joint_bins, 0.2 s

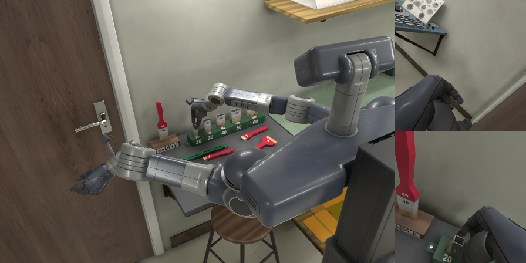R joints -8 79 -70 34 48 -56 54, 713 81 95, 3 25 -97, 100 -6 1, 4, tips 15 33 125, 16 59 126, 7 45 63, -10 43 56, -22 42 51. L joints 43 93 -131 57 49 -82 -164, 576 606 119, 58 68 -44, 77 -63 4, 18, tips 15 -24 125, 16 -70 126, 6 -44 74, -10 -40 66, -21 -39 59. Torso joints 521. Base. Camera -401 527 959, 74 -30 -60, -42 -90 -7

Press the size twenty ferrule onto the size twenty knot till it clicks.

128 127 128 128 127 129 128 0 130 142 121 131 115 120 128 128 129 128 127 129 128 128 129 128 128 128 128 128 128 128 46 128 128 128 128 128 128 128 128 128 128 128 128 128 128 128 128 128 128 128
